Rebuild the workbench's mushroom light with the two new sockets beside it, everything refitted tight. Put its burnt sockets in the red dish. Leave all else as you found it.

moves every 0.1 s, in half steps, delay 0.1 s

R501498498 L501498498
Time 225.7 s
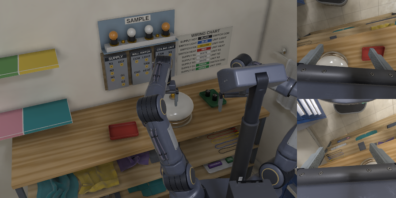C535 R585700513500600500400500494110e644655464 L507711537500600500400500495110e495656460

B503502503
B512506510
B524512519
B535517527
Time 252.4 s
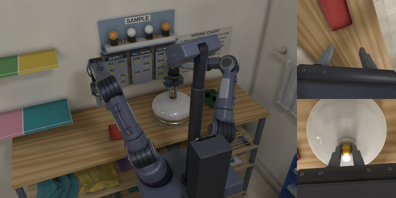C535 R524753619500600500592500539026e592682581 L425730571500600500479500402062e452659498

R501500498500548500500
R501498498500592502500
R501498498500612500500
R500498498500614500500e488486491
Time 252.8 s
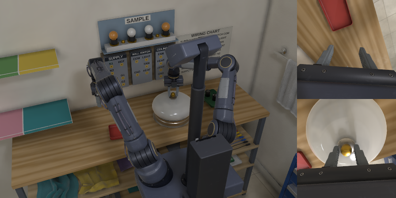C535 R524753619500600500598500483036e590679578 L425730571500600500479500402062e452659498

R500498498500612500500
R501498498500614500500
R501498498500614502500
R501498498500612502500
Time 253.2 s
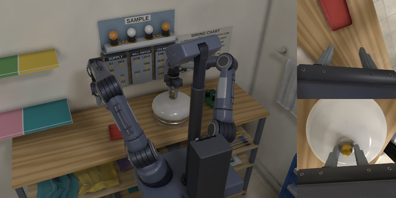C535 R524753618500600500552500415036e587675575 L425730571500600500479500402062e452659498

R502498500500614500500
R501498498500614500500
R500500498500616500500
R501498498500616500500
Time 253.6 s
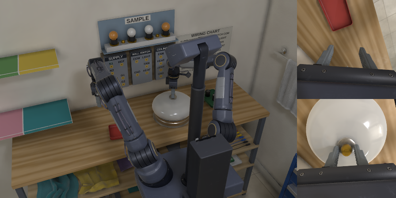C535 R524753618500600500469500405036e583671572 L425730571500600500479500402062e452659498

R502498500500614500500e486492491
R501498498500616500500
R501500498500614500500
R500498498500612500500
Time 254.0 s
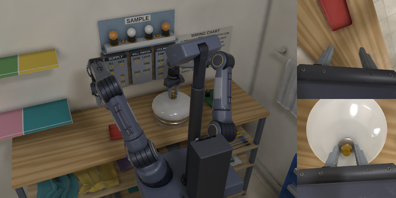C535 R524753619500600500408500460036e580669569 L425730571500600500479500402062e452659498

R500498498500614500500
R501498498500612502500
R501500498500612502500
R501500498500614500500
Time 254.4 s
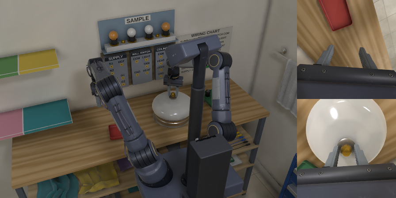C535 R524753618500600500410500544036e576666566 L425730571500600500479500402062e452659498

R500498500500614500500
R502498500500606500486e486496491
R501498498500562500500
R501498498500518500500
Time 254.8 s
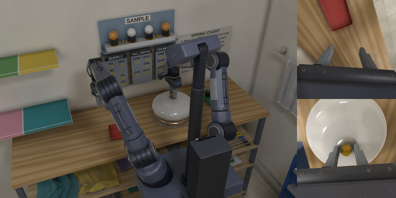C535 R524753619500600500459500591035e572665564 L425730571500600500479500402062e452659498

hold
hold
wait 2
R501498498500452500500
R501498498500404500500
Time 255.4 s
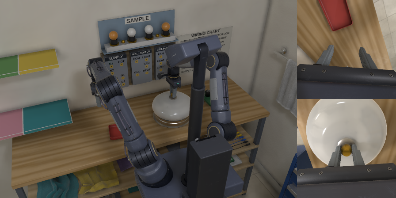C535 R524753619500600500456500590025e573666564 L425730571500600500479500402062e452659498

R501498498500386500500
R502498500500388500500
R502498500500386500500
R502498500500384500500
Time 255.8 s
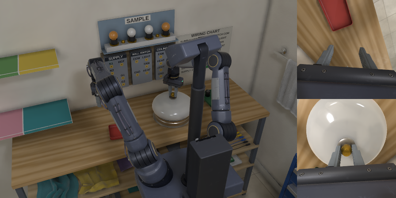C535 R524753618500600500404500528025e577667567 L425730571500600500479500402062e452659498

R502498500500384500500
R502498500500386500500e521514520
R500498500500386500500
R500498498500386502500
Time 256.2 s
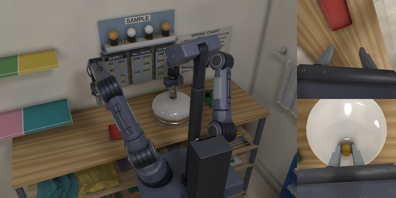C535 R524753618500600500417500445025e581670570 L425730571500600500479500402062e452659498

R500498498500388502500
R500498498500386500500
R500498498500386500500
R500498498500386500500
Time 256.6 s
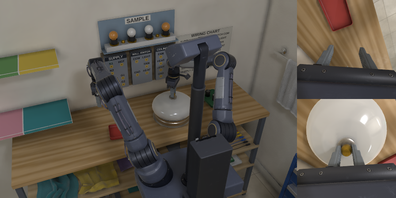C535 R524753619500600500486500401025e584673573 L425730571500600500479500402062e452659498

R500498498500384500500e519522518
R500498498500386500500
R500498498500384500500
R499498496500386500500
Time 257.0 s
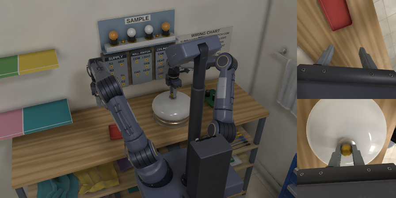C535 R524753619500600500566500425025e588677577 L425730571500600500479500402062e452659498

R501498496500386500500
R501498496500388500500
R501496496500388500500e515524519
R501494496500392500500
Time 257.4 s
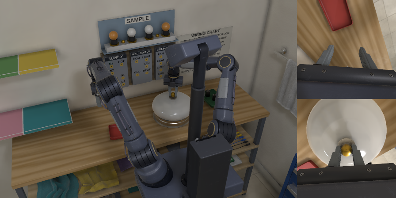C535 R524753619500600500600500500025e591681580 L425730571500600500479500402062e452659498

R501496498500434500500
hold
hold
hold
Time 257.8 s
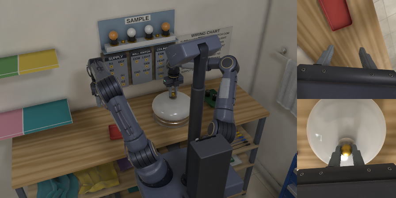C535 R524752619500600500592500539025e592682581 L425730571500600500479500402062e452659498

R501488498500500500500 L532502513500510500500
R507476496500504500500 L562504529500520500500
R541476492500528500500 L582506536500528500500
R577482488500554500500 L594510542500532500500
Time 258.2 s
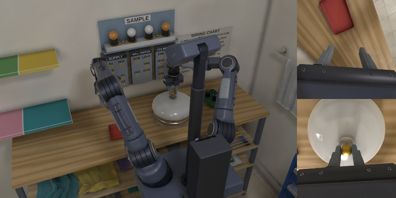C535 R525750618500600500593500536025e594680578 L433731575500600500470500405062e454659501

R599502483500568500500 L599510545502532500500
R605524482498570500500 L599510546502532500500
R601538482498568500500 L595508545500532500500
R601544484500570500500 L597508545500534500500
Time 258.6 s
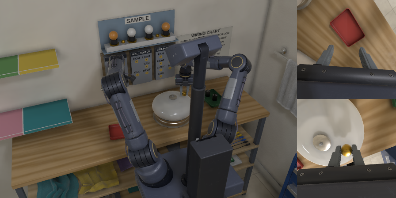C535 R546752615500600500599500487025e606672565 L454733585500600500447500415062e458660509

R599548483500570500500 L597510545502534500500
R597554483500570498500 L597510545502532500500
R591562485500568498500 L597510545500532500500
R581570487500568500500 L595510545500534500500
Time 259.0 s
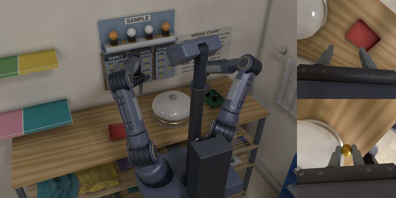C535 R567764612500600500579500439025e611669557 L475735595500600500428500431062e464663520

R567582486500570500500e519514510 L595510545500534500500
R549590489500566500500e515526527 L597510545502532500500
R527582494502544500500e506528536 L597510545501532498500
R510566498501522498500e502528536 L594508544500532498500
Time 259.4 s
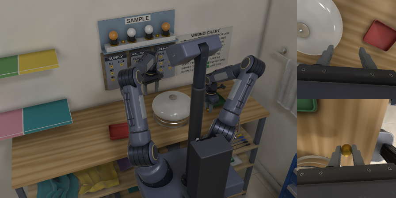C535 R580782610499600499541500409025e614673561 L497738605499600500413499451062e474669533

R501544498500510498500 L592508542500532500500
R499528496500502500500 L590510542502532500500
R497512497 L583508538502530500500
L567506530502524500500
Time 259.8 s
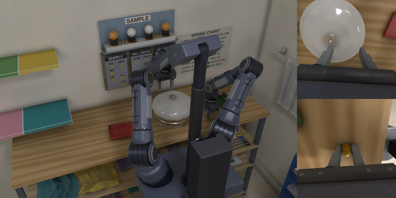C535 R581791610500600500535500406026e614677565 L517740615500600500404500473062e487679544

L539504516
L513500503500504500500
L498498499
hold
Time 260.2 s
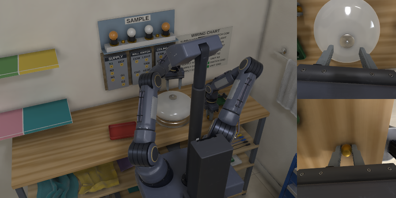C535 R581791610500600500535500406025e614677565 L525741618499600500402499482062e492683547

R500500498500500500517 L497502497
L498524499
L498548499
L498558499
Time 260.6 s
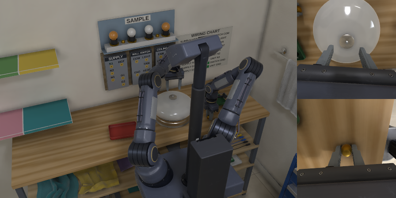C535 R581791610500600500535500406032e614677566 L524745619499600500402499482062e491684548

L497556497
L497544497
R500492498 L499530496502500500480
R500468498 L500514498
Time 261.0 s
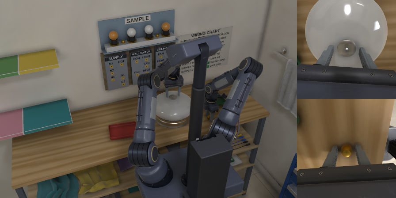C535 R581792610500600500535500406042e614677565 L524756619499600500402499481062e490685549

R498440499500500502518
R487416505496500511500 L497498497
R475404518492500518537
R463408533491500523500
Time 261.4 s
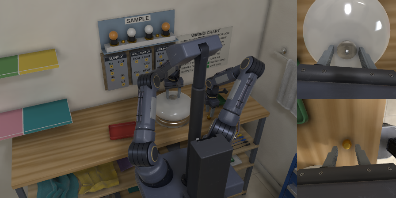C535 R580778611495600498535500406046e614671557 L524757619500600500402500481048e490685549

R448422549491500523540
R439434562491500523529
R435446565491500523528 L500498498500500500494
R440458559492500520500
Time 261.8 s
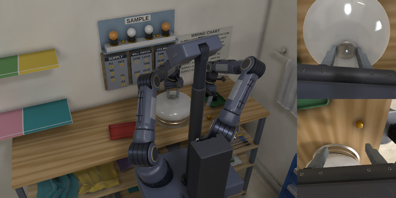C535 R568761623478597491535500406104e614676564 L524757619500600501402500481047e490685549

R448468551494500518500
R470482528
hold
R500498498500500502500
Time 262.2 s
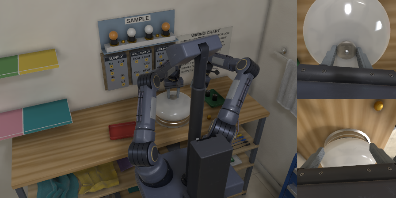C535 R560756632468594487535499406110e612680571 L524757619500600500402500481047e490685549

hold
hold
hold
R497498497
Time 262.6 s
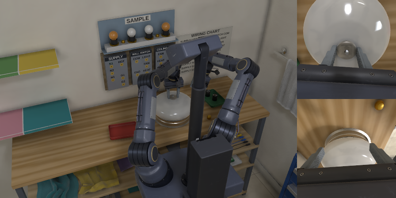C535 R560756632468594487535500406110e612681571 L524757619500600500402500481047e490685549

R495498497 L497498497
R495498497 L495498497
R497498497
hold
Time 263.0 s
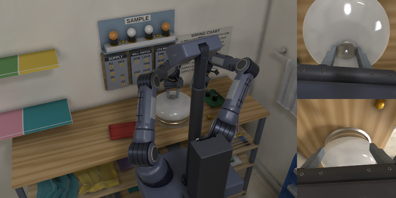C535 R559756632468594487535500406110e612681571 L524757619500600500402500481047e490685549

hold
L497470497
L494446491
L471450466
L448476438
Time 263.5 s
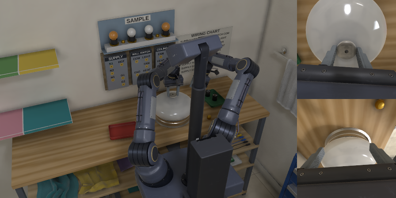C535 R560756632468594487535500406110e612681571 L523750618500600501402500481047e487680545

L436502421
L433524417
L434536419
L436542421e444472454
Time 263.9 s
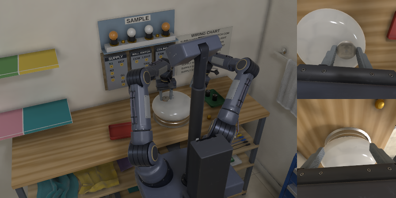C535 R559756632468594487535500406110e612681571 L509752601500600501402500481047e474669532

L438550422
L437556422
L442562427
L448570434
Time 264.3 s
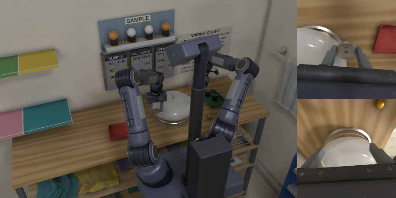C535 R559756632468594487535500406110e612681571 L495764585500600501402500481047e465665523

L457580448
L468588460
L482580475
L493564489
